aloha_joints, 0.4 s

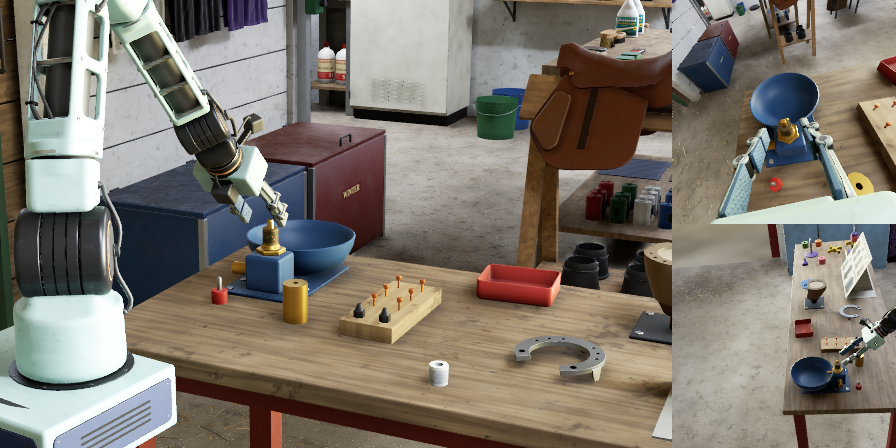R joints -38 18 -28 126 -28 -12 -146, 602 122 970, 74 14 -66, 19 -98 0, 54. Torso joints 298. Base. Camera -882 -935 1470, 82 50 -27, 52 -85 1
[-0.665, 0.314, -0.497, 2.197, -0.494, -0.211, -2.543, 0.39, 0.298, 0.000, 0.000, 0.000]

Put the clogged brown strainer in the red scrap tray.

[-0.661, 0.354, -0.496, 2.181, -0.486, -0.236, -2.537, 0.39, 0.298, 0.000, 0.000, 0.000]
